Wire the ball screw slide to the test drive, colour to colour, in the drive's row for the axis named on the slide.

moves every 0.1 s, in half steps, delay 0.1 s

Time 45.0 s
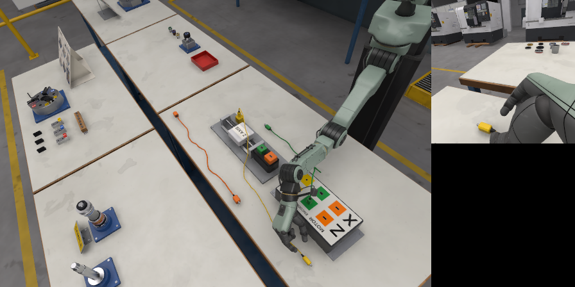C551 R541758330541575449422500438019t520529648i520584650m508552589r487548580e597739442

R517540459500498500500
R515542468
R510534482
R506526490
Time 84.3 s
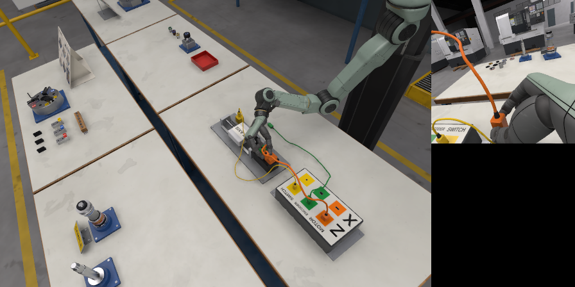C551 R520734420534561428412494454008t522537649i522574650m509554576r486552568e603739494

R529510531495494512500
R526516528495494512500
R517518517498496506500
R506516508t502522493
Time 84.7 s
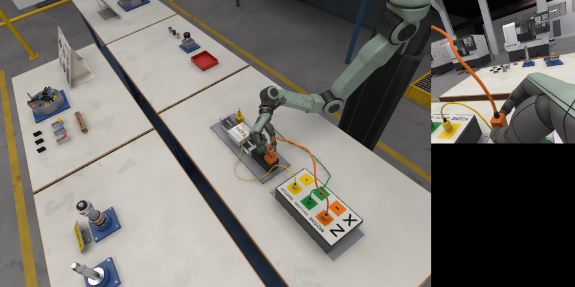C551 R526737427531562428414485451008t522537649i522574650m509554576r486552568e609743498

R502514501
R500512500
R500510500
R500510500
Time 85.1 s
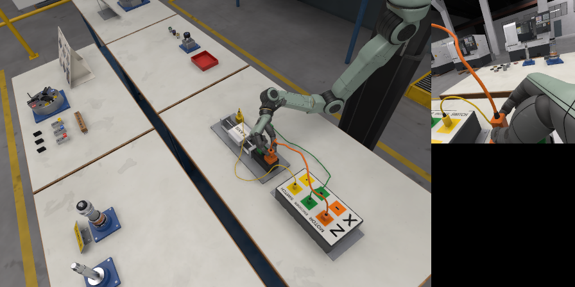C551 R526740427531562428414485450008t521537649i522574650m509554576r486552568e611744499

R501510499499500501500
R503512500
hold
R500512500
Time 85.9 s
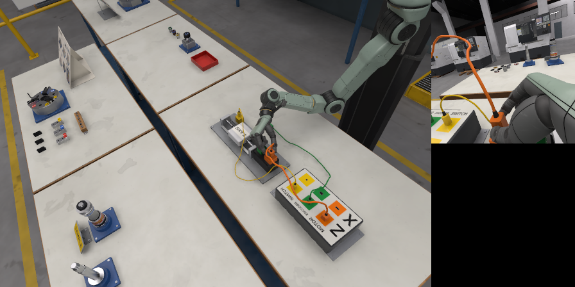C551 R526741427531561427415484450008t523537649i523575650m509554576r486552568e612745499

R501524499500496503500t503538483i506462481m500500501
Rt503542481i507458478
R500518500501498499500t501542481i507457478m500501500
Rt500541481
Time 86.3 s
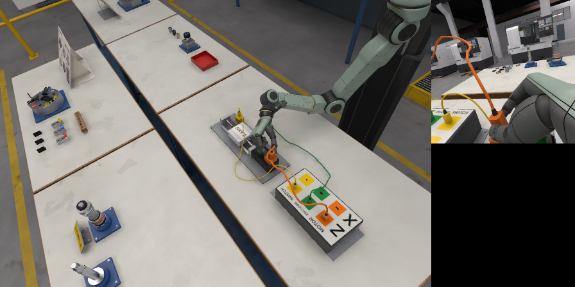C551 R526742427531561427416481449006t526539648i521574650m509554577r486552568e612745499

R500518503501500499500t498540481m500500499
hold
R501516501t499541480
hold
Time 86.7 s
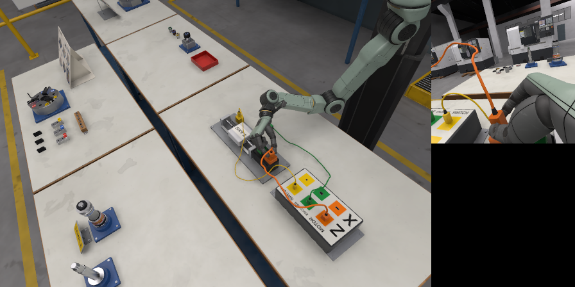C551 R526742427531561427416481449006t527540648i521575650m509554576r486552568e612745499

hold
hold
hold
hold
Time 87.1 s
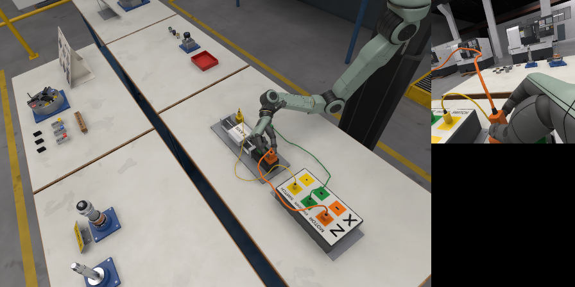C551 R526742427531561427416481449005t527540648i521575650m509554575r486552568e612745499

hold
R503528503496490507500
R505538504491482516500
R503538505495488512500
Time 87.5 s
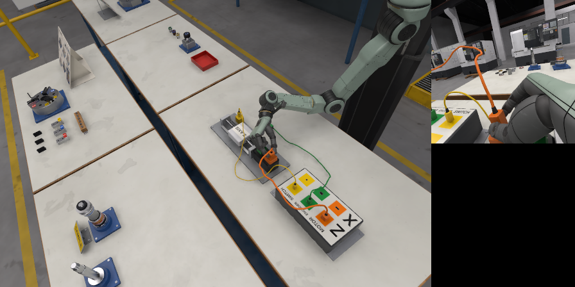C551 R527742427531560426420475446004t529542647i521577651m509554575r486552568e611744499

R502528504499496504500
R502520501
hold
hold
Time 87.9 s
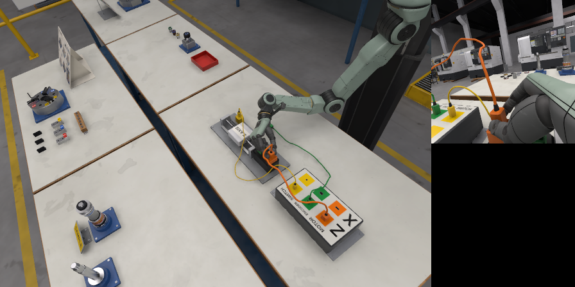C551 R527745428531559426423470443002t530545647i521579651m509554575r486552568e612745500

R498510499507504492500t495533484i508455479
R497504497509506487500t494527488i507460483
R497496497509506489500t494524490i506464486
R497488497507504492500t494523491i505468488
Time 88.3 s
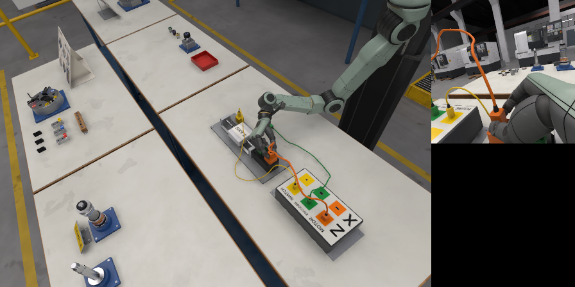C551 R527744427533560427420476445004t529543647i521578651m509554575r486552568e611744500

R497488500504502495500t496522492i505471489
Rt497522492i504473490
Rt498522492i503475491
Rt498521492i503477492
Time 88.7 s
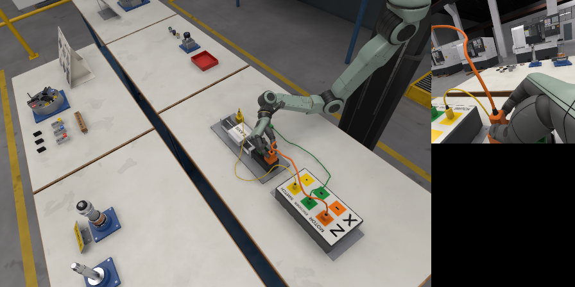C551 R527743427534561428419480445006t526540648i521576651m509554575r486552568e610744499

Rt500521492
Rt500521493i504478493
R499494501
Rt500521493
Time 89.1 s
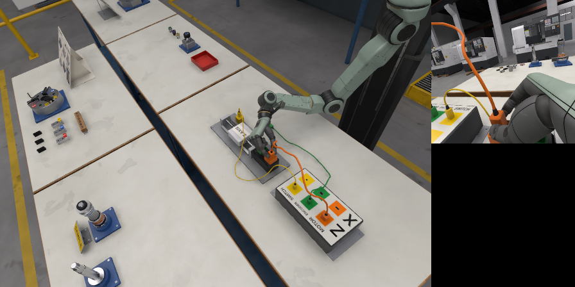C551 R526743427534561428419480445006t526539648i521576651m509554575r486552568e610744499

Rt501521493i503479493
Rt500517494i502483495
R499496501t500507498i501494498
R499500502t500499500i500501500
hold
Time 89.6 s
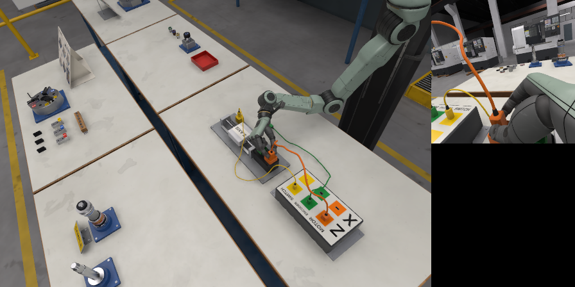C551 R526743427534561428419480445007t526539648i521576651m509554575r486552568e610744499

R500498503i500501500
R496490510t500500499i500501500
R491480522t500498500i500502500
R484466542504500501500t498493500i499506499m500500502r500499503
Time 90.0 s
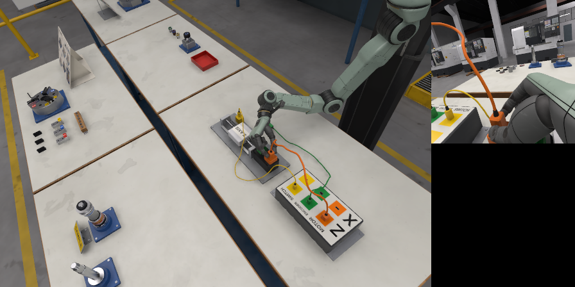C551 R526742428533561428419480445010t526537648i520578651m509554575r486552568e610744500

R480456559509502505500t496491501i499508499m500498508r500498507
R485460562518502510500t495493500i499505499m499499510r500497508
R496470555528502514500i500501500m499499509r500498508
R506480553532504515500m500500503
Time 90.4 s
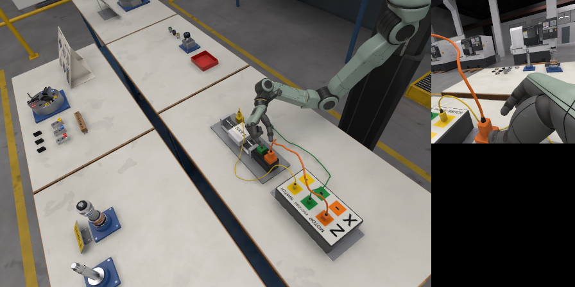C551 R522734440530567432419480445021t522529649i519586650m508552582r486549574e605741503

R512486550534504516500t499500500m500500503r500500503
R514492550534502516500t499500500m500500503
R517496550534502516500r500500501
R519500548534504516500m500501502
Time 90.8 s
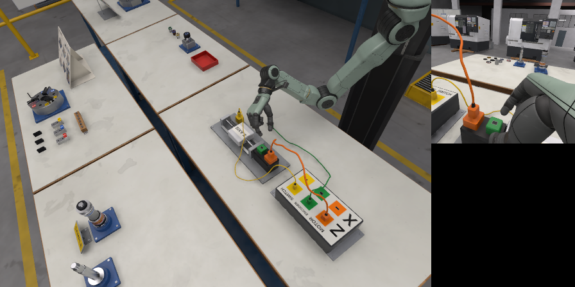C551 R524731452518585451419484443021t520528649i520585650m508552588r486548579e604740504

R520504547534504516500
R523508547535502515500
R524510545535502515500
R524512542532504515500
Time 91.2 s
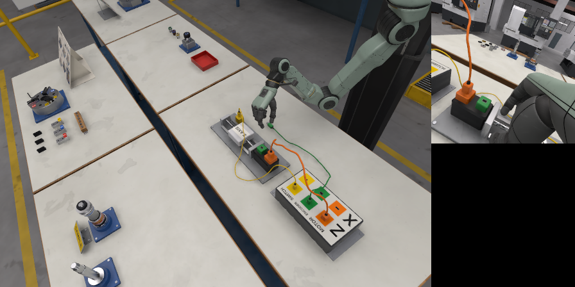C551 R527732464505596474419488442021t520528649i520585650m508552589r486548579e607742504

R524516542534504516500
R525518541534502516500
R524522540535502515500
R522526538535504515500
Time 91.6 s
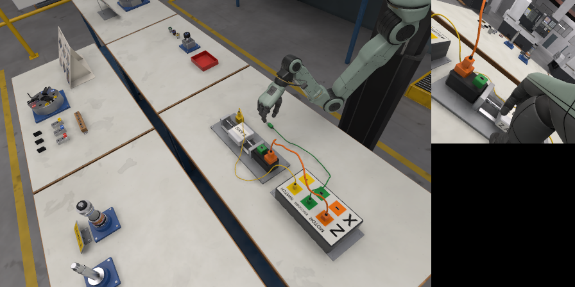C551 R532735475492600498419492442021t520528649i520585650m508553589r486548579e614746503

R522528535534504516500
R522532533534504516500
R522538530534504516500
R517544523532504515500
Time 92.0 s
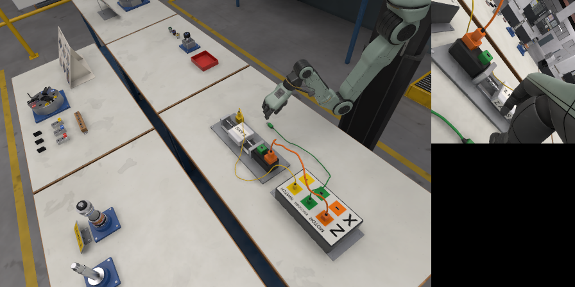C551 R536741485480595524417497444021t520528649i520585650m508553589r486548579e626751501

R513548519529502515500
R508544512520502510500
R506536505509500505500
R502522501503500503500
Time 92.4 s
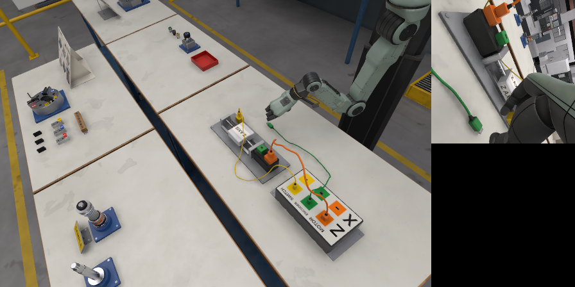C551 R539751490472586543416500445021t520528648i520585650m508553589r486548579e641755502

hold
hold
hold
R498506499503500503500i500499500
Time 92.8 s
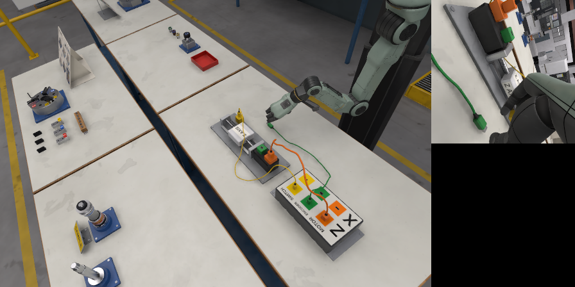C551 R539754490471585544416500445021t520528648i520585650m508553589r486548579e644756502

R494516498509500505500t500506499i501493499m500500499r500500499
R491532498515502508500t500501500i500498500m500500501r500500501
R493542496519504512500t500505499i500495499m500500499r501500500
R496546496519502514500t499498501i499502501m500500501r500500501
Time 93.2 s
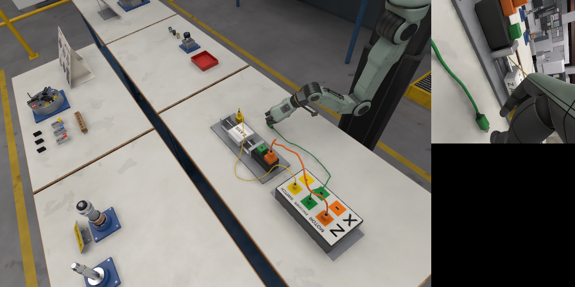C551 R538758490468579552416500446017t520531648i520581650m508552589r486548580e647756503

R498546496516502512500i500502500
R499536499510500506500
R499524499503500503500t500499500i500501500
R500516500
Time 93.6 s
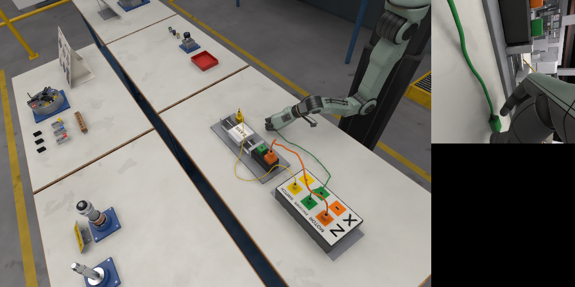C551 R537767490463571560415500447019t519529649i520583650m508552590r486548580e654757504

R501510501
hold
hold
hold
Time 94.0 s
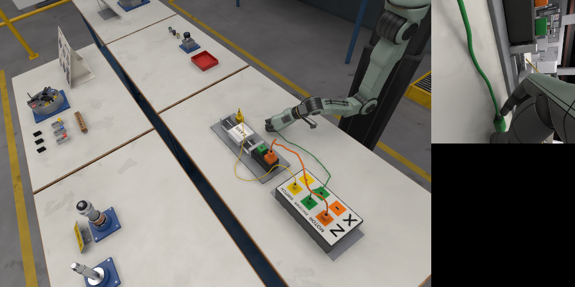C551 R537769490463571560415500448020t519529649i520583650m508553590r486548580e656757505

Rt500502500i500497500
Rt500506500i500494500
hold
Rt500505500i501494500
Rt500504500i501493500
Rt500504500i501493500
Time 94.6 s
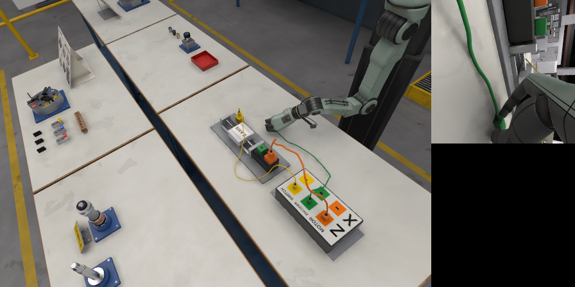C551 R537769490463571560415500448012t519535649i520579651m508552590r486548580e656757505

Rt500504500i501493500
R500502500t500505500i501492500
Rt500502500i501496499
Rt501507498i502490497m500500499r500500499
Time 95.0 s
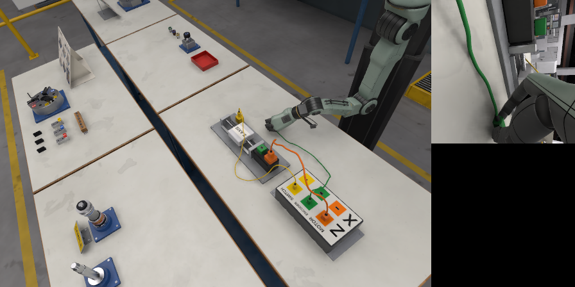C551 R537768490463571560415499448005t519538649i521573651m508552590r486548580e656757505

Rt502515495i503484494m500499496r500500496
Rt502521493i504478492
Rm500500496r500500496
Ri504477491m500500496r500500497
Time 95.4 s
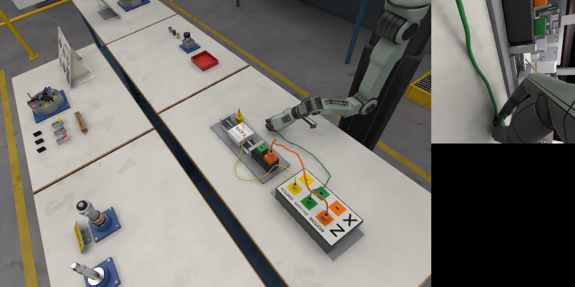C551 R537768490463571560415499448002t519540648i521571651m508552587r486548577e656757505

Rm500500496r500500497
Rm500500496r500501497
Ri503478492m500500496r500501497
R500502500
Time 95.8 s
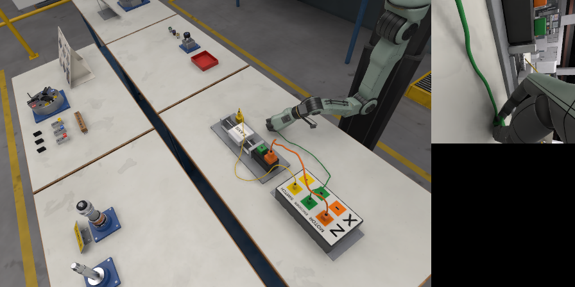C551 R537768490463571560415499448002t519540648i522571651m508552582r486549573e656757505

R500488500t503520493m500500496r500501497
R500468500
R497446497493504502500t503514496i503484495m500501497r500501497
R495430493486510504500t503509498i502489497r500501498
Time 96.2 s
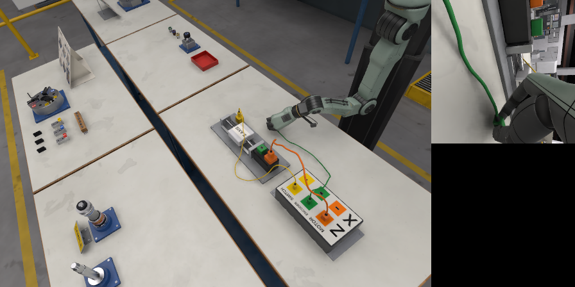C551 R537765490463571560415500448002t519540648i521571651m508552577r486550569e654757504

R494430489478516504500m500502499r500502498
R492440485473522506500t502511497i501488496
R487446481472522505500t501510497i501489496
R486448480472522505500
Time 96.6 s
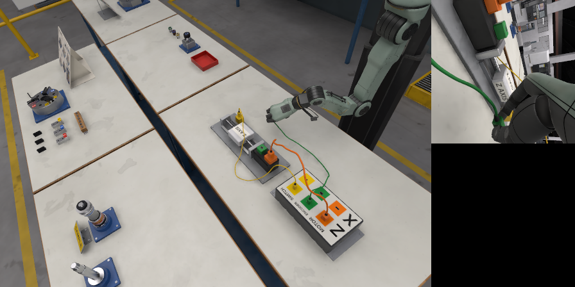C551 R536751488467579552410489459004t520539649i521571651m508554576r486552567e646756501

R487450478471522506500
R487454475472522507500t502511497i502490497
R486456474472522507500
R485460471471522506500
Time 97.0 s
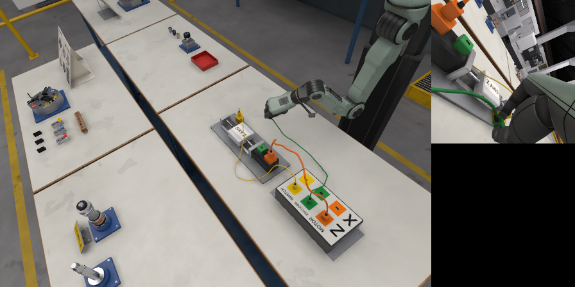C551 R533740482470588538405477478005t519539649i521571650m508554576r486552567e636754496

R486462474471522506500
R486464474472522507500
R485466471472520507500i501490497
R487470470471520506500t502512497i501489497
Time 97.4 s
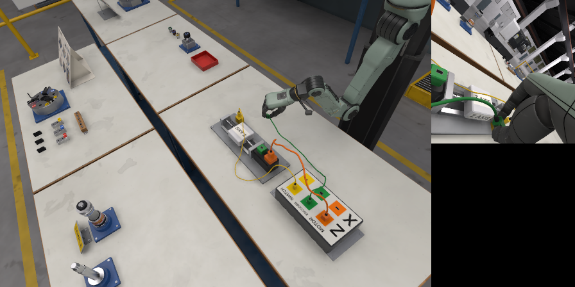C551 R530732475471593523405470501005t519539649i522571651m508554576r486552567e627751491

R485474471471522506500t502511497i501490497
R485476471471522506500
R487480470471522506500t503512497i502487496
R485482471472520507500t503515496i502485495
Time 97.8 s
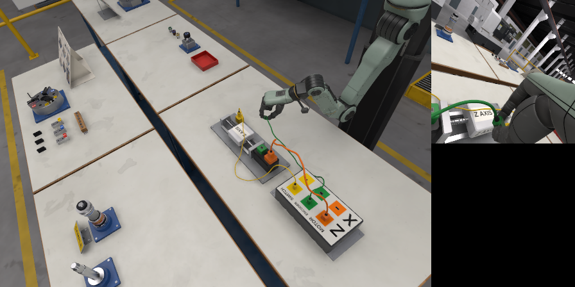C551 R526726468469595506408468524004t519539649i521571651m508554576r486552567e622747487

R485486471472520507500t503517495i503483494
R487488470471522506500t503519494i503482493
R488492471471522506500t503520493i504480492
R487494472471522506500t503521493i503479492
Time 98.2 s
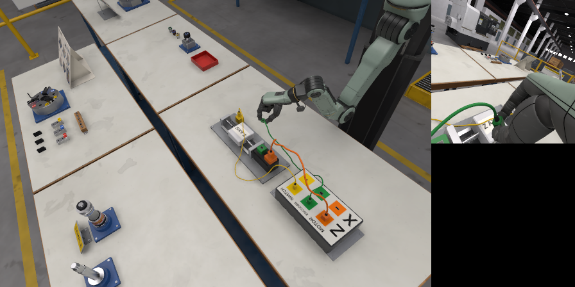C551 R523723460464593490416472546004t520539649i521571651m508554576r486552567e619745483

R488498474471520506500
R488504474472520507500t503519494i503481493
R490508475472522507500t503517495i503483494
R490512475471522506500t502511497i502489497
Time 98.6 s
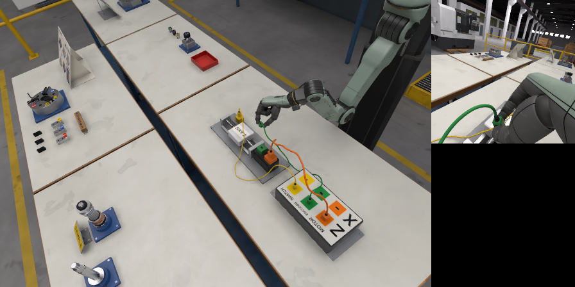C551 R520722454456587477426480564004t520540649i521571650m508554576r486552567e618744481

R491518476471522506500t502510497i501490497
R492524479471522506500
R493528483472520507500
R496530486476518506500
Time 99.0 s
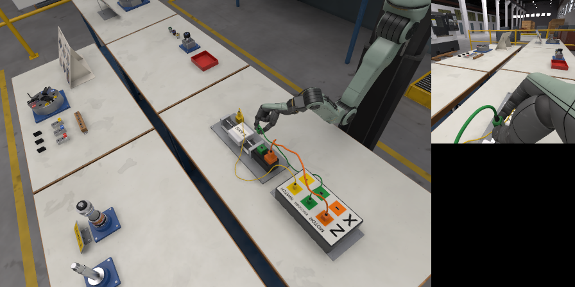C551 R517726448447578466440493579004t520539649i521571651m508554576r486552567e620745480

R499530492483512504500
R498528496490506502500
R498516499
hold
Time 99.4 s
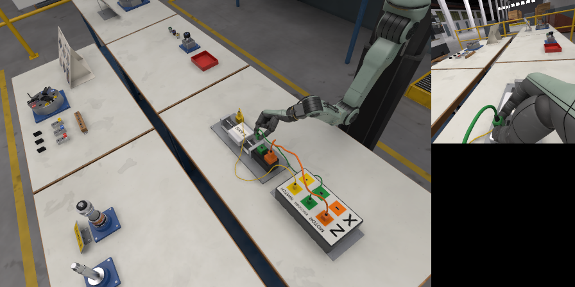C551 R516732446441571462448503585004t520539649i521571651m508554576r486552567e624747481

hold
hold
R509502489
R517504478
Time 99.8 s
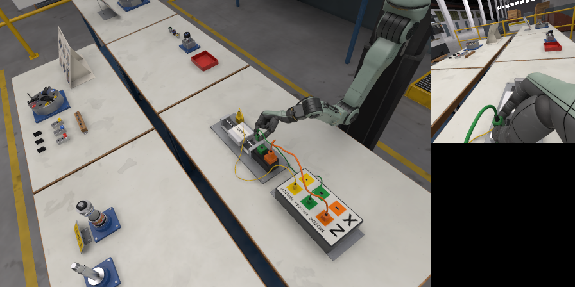C551 R516733445441571462448503585004t520539649i521571651m508554576r486552567e624747482

R520510475499500501500
R518514476
R510516485
R504514493
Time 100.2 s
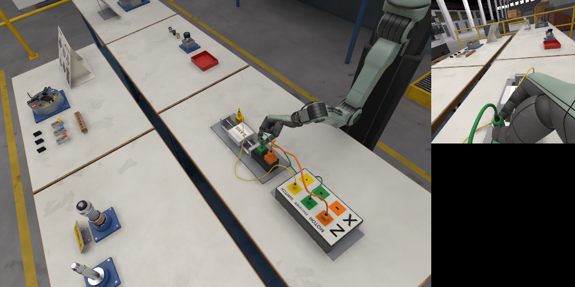C551 R520735440441570461448503585004t520539649i521571651m508554576r486552567e627748481

R501512499
R500510500
R500508500
R500508500
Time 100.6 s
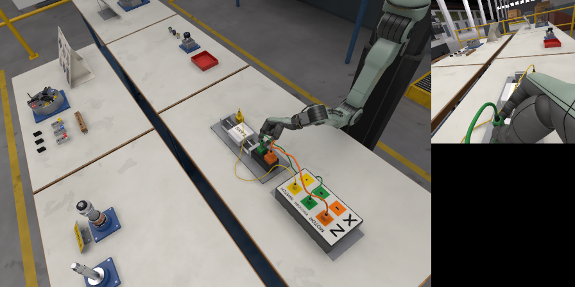C551 R521738440441570461448503585004t520539649i521571651m508554576r486552567e628749481

R500510500
R502512501
R500512500t501512497i502487496
Rt500513496i502485495
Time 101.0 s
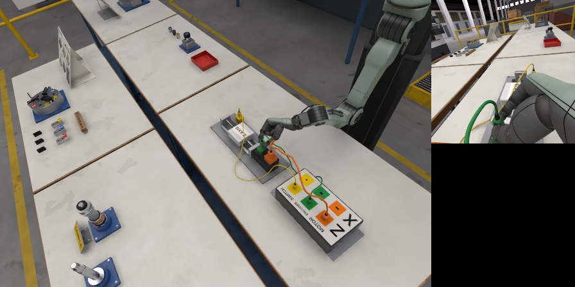C551 R521739440440570461448503585004t522540648i521572651m508554576r486552567e629749482

Rt500515495i503482494
Rt500517495i504480494
R500510497t500523492i504474490r500499501
R501514493509498502500t502536484i507462481m500499501
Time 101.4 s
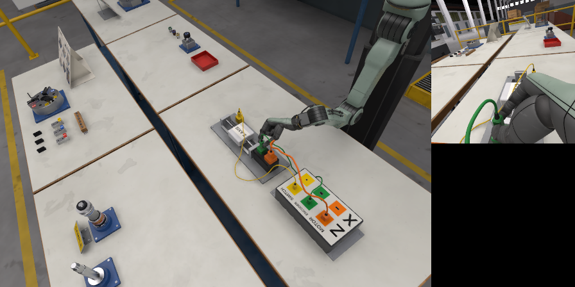C551 R521739440440570461448503585003t522541648i522572651m508554576r486552567e629749482

R504518490516498506500t503541480i509456476
R505520488517500507500t503541480
R503524487517500507500i509456475m500500499
R501524490512500505500
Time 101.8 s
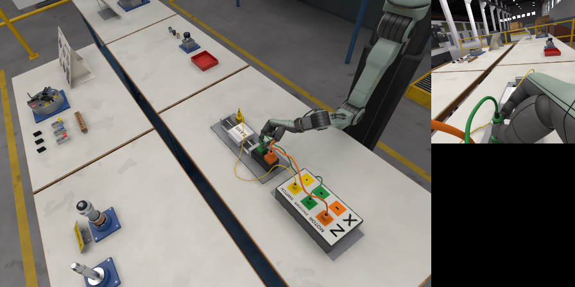C551 R521739439436569468448491585001t523542648i522572651m508553577r486551568e631750482

hold
hold
hold
R497516497500500494500t502537482i508457477r500501499
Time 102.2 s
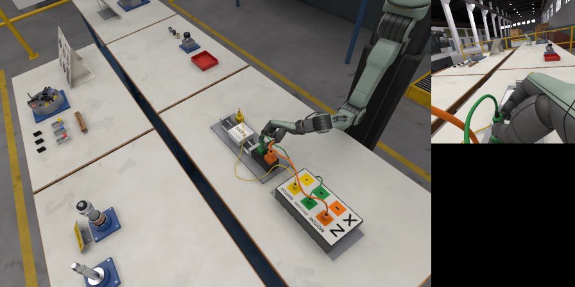C551 R521739439434568470448487585001t523543647i522572651m508554576r486551568e632750482

R497508497498500493500t501531487i507462482
R496500499495498493500t501528489i506466485
R497490500494498495500t500525491i505469487
R499484501494500495500t501524491i505471488
